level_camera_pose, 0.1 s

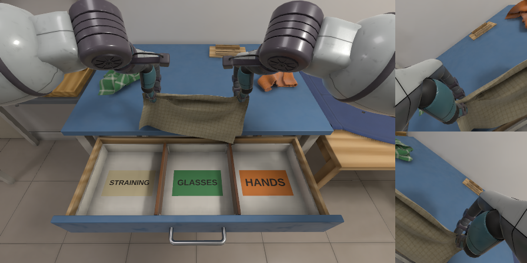R 126 363 443, 1 100 4, -6 -4 100, 0, tips 21 49 151, 31 65 154, 6 63 153. L -129 362 442, 0 100 3, -5 3 -100, 0, tips 22 -48 153, 29 -68 155, 5 -66 153. Base. Head 0 50. Camera 599, 0 77 64, 100 0 0
R531591361501600504494496600000t500500500i500500500m500500500 L468591360500600503495503400000t500500500i500500500m500500500 B500500500 E500500

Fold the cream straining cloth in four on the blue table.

R531595374501599513494487599000t502511496i499491496m500498499 L468595374500599512495512401000t501485495i500511496m500503498
